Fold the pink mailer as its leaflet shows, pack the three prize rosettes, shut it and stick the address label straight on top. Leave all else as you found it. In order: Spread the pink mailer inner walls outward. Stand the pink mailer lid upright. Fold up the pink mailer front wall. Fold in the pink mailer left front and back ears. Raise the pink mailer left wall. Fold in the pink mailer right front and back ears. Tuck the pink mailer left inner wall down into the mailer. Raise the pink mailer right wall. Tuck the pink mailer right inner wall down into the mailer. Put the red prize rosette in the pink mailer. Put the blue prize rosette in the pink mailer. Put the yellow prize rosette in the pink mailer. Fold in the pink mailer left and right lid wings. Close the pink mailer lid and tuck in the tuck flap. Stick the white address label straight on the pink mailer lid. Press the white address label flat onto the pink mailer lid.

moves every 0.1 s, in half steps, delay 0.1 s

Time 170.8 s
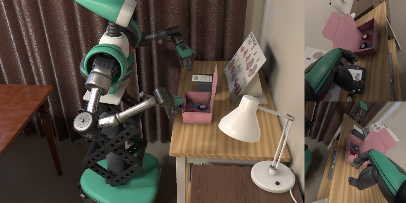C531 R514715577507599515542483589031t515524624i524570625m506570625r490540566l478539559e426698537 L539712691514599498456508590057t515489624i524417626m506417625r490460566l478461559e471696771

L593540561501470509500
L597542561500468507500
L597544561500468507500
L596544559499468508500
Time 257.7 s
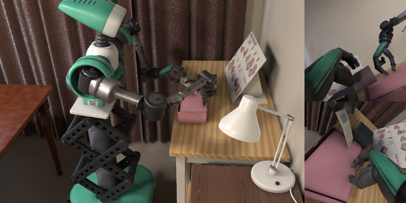C531 R557730626501600500518500598021t517530623i523566625m506566625r490540564l479539558e495682544 L530712659581543460456589507020t515471625i523436625m506436626r490460566l478461559e459669749

L506502498
hold
hold
hold
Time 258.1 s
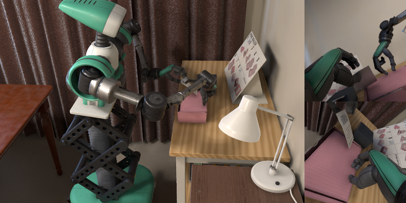C531 R557730626501600500518500598021t517530623i523566625m506566625r490540564l479539558e495682544 L531712659581543460455589507020t515471625i523436625m506436626r490460566l478461559e460669749

R505516497 L503498500500500497500t500499500i500505500m500506500
R511516495 L506494501500498493500
R515516494 L507492500499498491500i500505500m500506500
R519516492 L509490499499498488500i500505500m500506500
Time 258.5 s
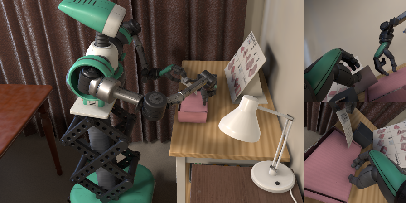C531 R558730626500600500518500598022t517530623i523567625m506567625r490540564l479539558e495682545 L531711659582541460458591507015t515471625i523440626m506441626r490460566l478461559e460669748

R521516492 L510490497499498488500i500505500m500506500
R522518489 L510490497499498488500i500506500m500506500
R517518490 L509490496499498488500i500506500
R513514491r500500501l500500501 L509490491499498488500t500494499i500501499m500501499l501500500
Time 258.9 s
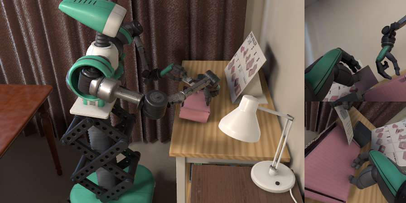C531 R562730625500600501518499598025t515528624i524567625m506568626r490540564l479539558e496682547 L533709659586534461466594506008t515470625i524446626m506448626r490460566l478461559e463671748

R507500493 L511492485497498490500t501490498i499502498m500502498r500500498l501500498
R501480487t500498500i500501500m500501499r500500502l500500502 L513496476499498491500t501487496i499503497m500504497r500500497e540514484
R488462467498498501500m500501500 L515502462500498493500r500500497l501500497
R475452441 L516504450498500494500t501492498i499504499m500505498r500500497
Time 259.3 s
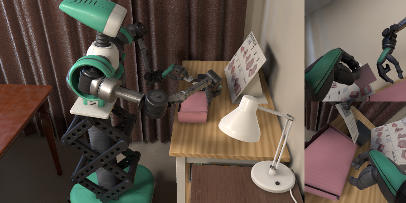C531 R563728623500600500518500598028t515526624i524569625m506568625r490540566l478539559e497681547 L535708655588527462472596504000t516462623i523449624m506450624r490460563l479461558e468673745

R466460418498498501500e473484424 L513506442499500496500r500500497l500500498
R466464414498498501500e467484423 L514506441499498496500r500500497l500500498
R470470423e469486436 L516508440499498496500t500491497i499505498m499505498r500500497l500500498
R477478440500498503500 L517508441i499506498r500499497l500499498
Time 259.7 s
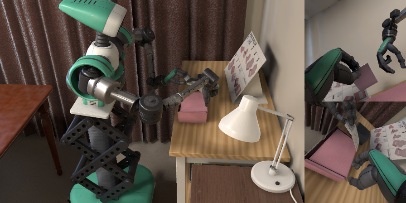C531 R557719608500600500517500599029t515525624i524569625m506569626r490540566l478539560e492678534 L538709644589524462476597503000t516462623i523449625m507451624r490460560l479461555e480679738

R487486465 L515506442500500497500l500499498
L515508445499500496500l500499498
L514506451499500496500t501490497r499499498e539522455
R498500501 L510506463l500499499
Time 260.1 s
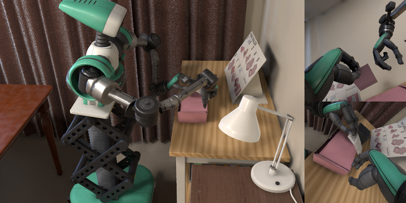C531 R554717601499600500516500599029t515525624i524569625m506569626r490540566l478539560e488677527 L541710632590521462478598503000t515462623i523450625m506452625r490459557l479459552e489686729

L505502477502500499500
Lr500498499l500499499
hold
R500500500
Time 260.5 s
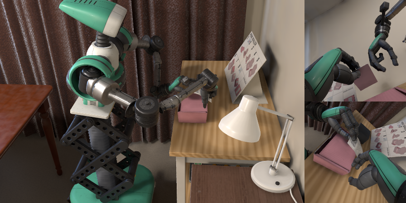C531 R554717601499600500516501599029t515525624i524569625m506569626r490540566l478539560e488677527 L542711628590520462479598503000t516462623i523450625m506451625r490457556l478458551e493688724

hold
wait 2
L498498501
L497498502
hold
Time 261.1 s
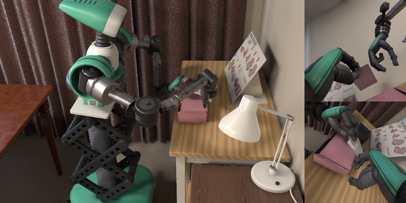C531 R554717601499600500516501599029t515525624i524569625m506569626r490540566l478539560e488677527 L542711628590521462479598503000t516462623i523450625m506451625r490457556l478458551e493688724

hold
hold
L490506500
L481512501504500499500
L471520504507498500500
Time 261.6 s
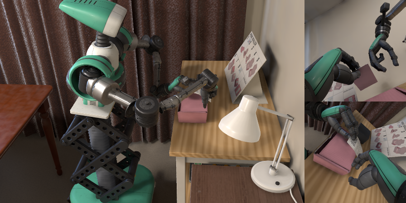C531 R554717601499600500516501599029t515525624i524569625m506569626r490540566l478539560e488677527 L542711628590520462479598503000t516462623i523450625m506451625r490457556l478458551e493688724

L468524503507498500500
L472524503506500501500
L484522502503500505500
L491520501503500515500
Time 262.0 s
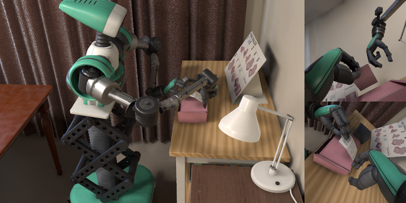C531 R554717601499600500516501599029t515525624i524569625m506569626r490540566l478539560e488677527 L536715629591522464479598507000t516462623i523450625m506451625r490457556l478458551e492690725

L496518501503500522500
L498514501503500528500e498484511
L500512500504500529500
L500510500503500532500
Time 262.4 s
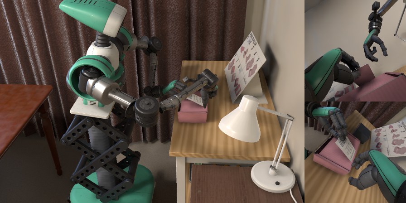C531 R554717601499600500516501599029t515525624i524569625m506569626r490540566l478539560e488677527 L535720629587535465466594510000t516462623i523450625m506451625r490457556l478458551e490690726

L503510500503500532500
L503508500503500532500
L504508499505500531500
L504508499503500532500
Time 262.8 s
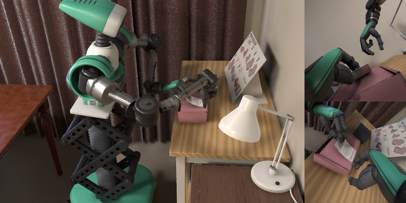C531 R554717601499600500516501599029t515525624i524569625m506569626r490540566l478539560e488677527 L535723629577554466447584512000t516462623i523450625m506451625r490457556l478458551e489686729

L506506498502500530500
L504506499503500528500
L504506499502500520500
L503502500501500512500
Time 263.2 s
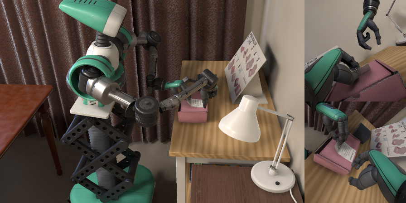C531 R554717601499600500516501599029t515525624i524569625m506569626r490540566l478539560e488677527 L535725629564570467430570514000t516462623i523450625m506451625r490457556l478458551e489683730

L500500500501500504500
hold
L500500500
hold
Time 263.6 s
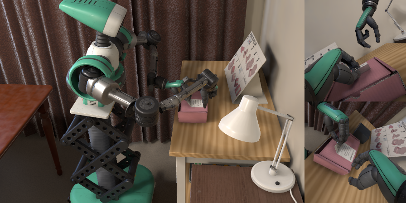C531 R554717601499600500516501599029t515525624i524569625m506569626r490540566l478539560e488677527 L535726629560573468427567515000t516462623i523450625m506451625r490457556l478458551e489682731

R498502511
R499506533
R499510557500498497500
R500514576
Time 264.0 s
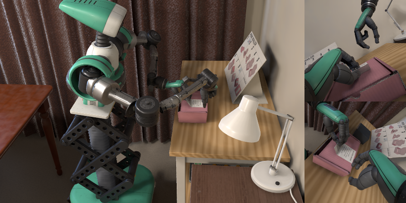C531 R554718604499600500516501599029t515525624i524569625m506569626r490540566l478539560e489677529 L536726629560573468427567515000t516462623i523450625m506451625r490457556l478458551e489682731

R500516586
R498518590e527502555
R497522576
R497532551
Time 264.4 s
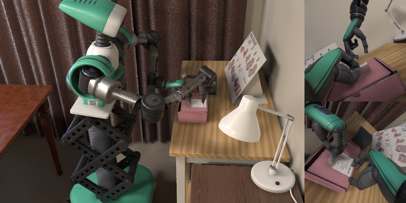C531 R554721620500600500515500599029t515525624i524569625m506569626r490540566l478539560e494678539 L536726629560573468427567515000t516462623i523450625m506451625r490457556l478458551e489682731

R497538527
R497538510
R498528501502500499500
R499518498
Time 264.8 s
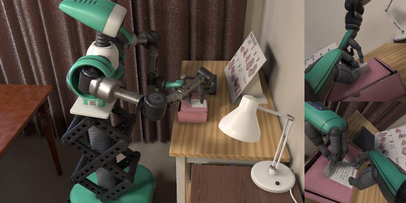C531 R554728628500600500515500599029t515525624i524569625m506569626r490540566l478539560e495681544 L536726629560573468427567515000t516462623i523450625m506451625r490457556l478458551e489682731

R500508500
R500506500
Lm499506497
hold
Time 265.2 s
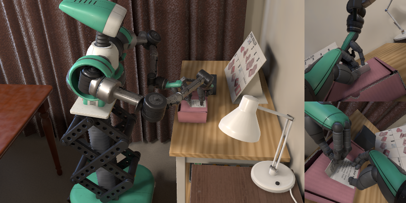C531 R554730628500600500515500599029t515524624i524569625m506568625r490540566l478539560e495682544 L536726629560573468427567515000t515462624i523450625m506452625r490457556l478458551e489682731

hold
hold
R496494498m500501500
R492484499
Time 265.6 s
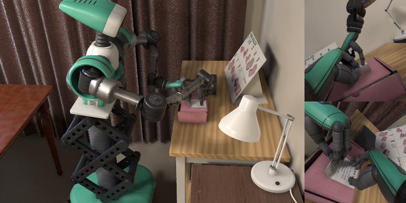C531 R554730628500600500515500599029t515524624i524569625m506568625r490540566l478539560e495682544 L536726629560573468427567515000t515462624i523450625m506452625r490457556l478458551e489682731

R474482501500502500500
R461490504
R461502504
R473510504
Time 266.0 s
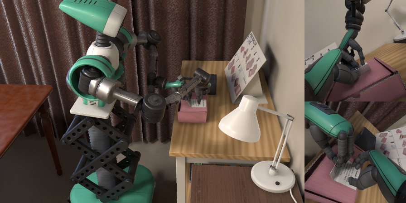C531 R549728628500600500516500599030t515524624i524569625m506569625r490540566l478539560e494682540 L536726629560573468427567515000t515462624i523450625m506452625r490457556l478458551e489682731

R487514502e497500495
R494514502
hold
R497504500
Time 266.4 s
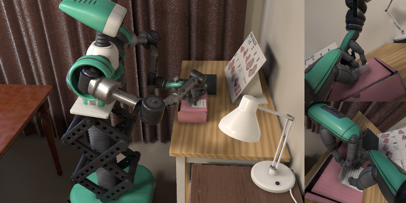C531 R546730628500600500516500599030t515524624i524569625m506569625r490540566l478539560e493682539 L536726629560573468427567515000t516462624i523450625m506452625r490457556l478458551e489682731

hold
hold
hold
R500504500
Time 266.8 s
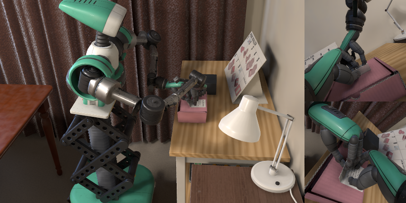C531 R546730628500600500516500599029t515525624i524569625m506569625r490540566l478539560e493682539 L536726629560573468427567515000t515462624i523450625m506452625r490457556l478458551e489682731

R500510500
R500514500
R502518499
Rt500505500i500498500m500498500r500500499l501500499
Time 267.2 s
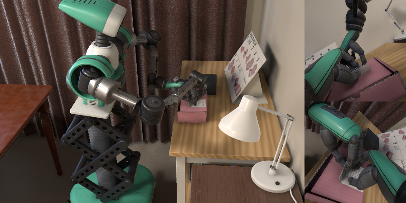C531 R546730629500600500516500599029t515524624i524569625m506569625r490540566l478539560e493683539 L536726629560573468427567515000t515463624i523450625m506452625r490457556l478458551e489682731

Rt500510498i500496499m500496499r500500497l501500497
R499518498t500512498i499496499m500495499
Rt500510498r500500497l501500497
Rt500507499m499500500r500500497
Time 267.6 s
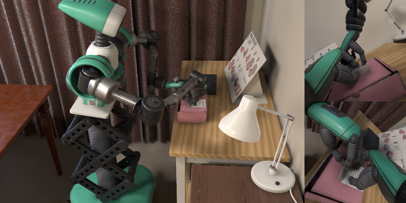C531 R546731628500600499516501599024t516526624i523566624m507565624r490540564l479539557e493682539 L535726629560573468427567515000t515463624i523450625m506452625r490457556l478458551e489682731

R500518503t499497501i501504501m500505501r500500502l500500502 Lt501492497i499503499m500504498
R500520503l500500502 Lt500497499i500501499m500501499
Rt499497501 Lt500501500i500499500m500499500
Rm500502501r500500502l500500502 Lt500501500
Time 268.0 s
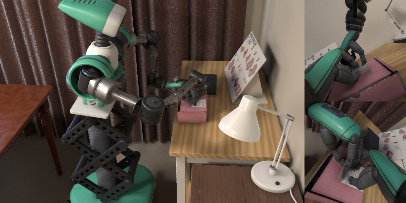C531 R546730628500600499516501599027t516525624i524568625m506567624r490540564l479539558e493682539 L535726629560573468427567515000t515463624i523450625m506452625r490457556l478458551e489682731

Rm500502501 Lt500501500i500498500m500498500
Lt500502500i500497500m500497500
Rt499498501 Lt501505499i500492500m500492500r500501501l500501501
Rm500503501 Lt501509500i501489501m500487501r500501502
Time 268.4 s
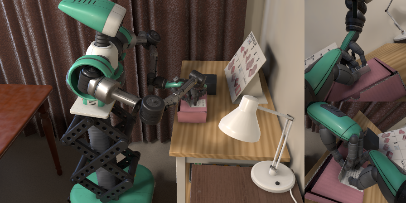C531 R546730628500600499516501599028t515525624i524569625m506568625r490540566l479539560e493682539 L535726629560573468427567515002t515466624i523448624m506450625r490457556l478458551e489682731

Lt501509500i501490501m500489501r500502506l501502505
Lt500507500m500493500r500501504l501501503
Rt498498501m500502502 Lm500497500r500503504l501501505
Lr500502503l500501504
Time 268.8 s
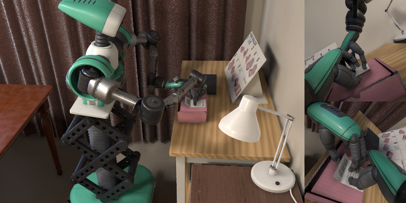C531 R546730628500600499516501599029t515525624i524569625m506569625r490540566l479539560e493682539 L535726629560573468427567515024t516476624i524437625m506437625r490459560l478460555e489682731

Lr500501503l500501504
Rm500503501 Lt500499500l500500502
Lr500500502
Lt499498500r500499501
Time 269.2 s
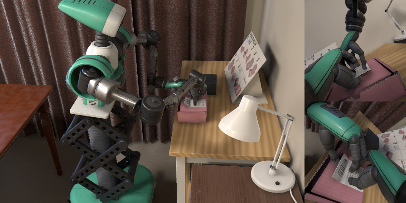C531 R546730629501600500516500599029t515525625i524569625m506568625r490540566l479539560e493682539 L535726629560573468427567515026t515478624i524436625m506436625r490461564l478461559e489682731

Rm501504501 Lt499498500r500499501
Lt499498500r500499501
L504502502t500498501
hold
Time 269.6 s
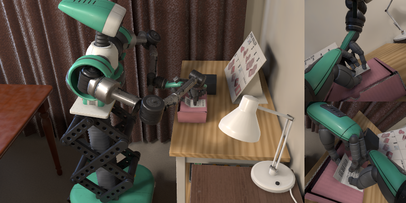C531 R546730628501600500516500599029t515525625i524569625m506569625r490540566l479539560e493682539 L535725629560573468427567515024t515475624i524436625m506436625r490460565l478461559e489682731

hold
hold
Lt499500500
hold
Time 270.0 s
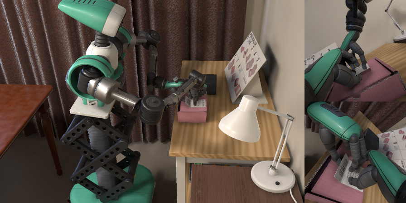C531 R546730628501600500517500599029t515525625i524569625m507569625r490540566l479539560e493682539 L535725629560573468427567515022t516473625i524436625m506436625r490460566l478461559e489682731

Rm500502501 Lt500499499
L500500500t500498499
L497500500t500497500
Rt499498500 L494500502
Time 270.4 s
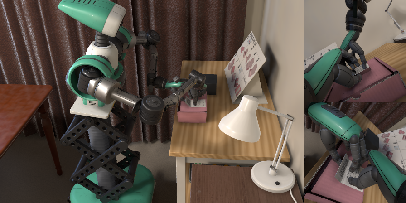C531 R546730629501600500516500599029t515525625i524569625m507569625r490540566l479539560e493682539 L535726629560573468427567515021t515473624i524436625m506436625r490460566l478461559e489682731

Rm499502501 L494500502
L494500502
Rt499499500 L493500500
L493500500
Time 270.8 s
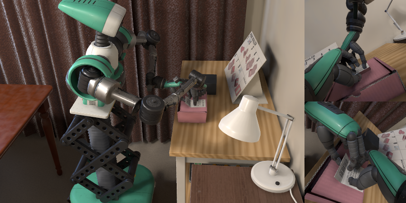C531 R545730629501600500516500599030t515524624i524569625m506569625r490540566l479539560e493683539 L533725630560573468427567515019t515470625i524436625m506436625r490460566l478461559e489682731

L496500501
L496500501
hold
Rt500500501m500503502
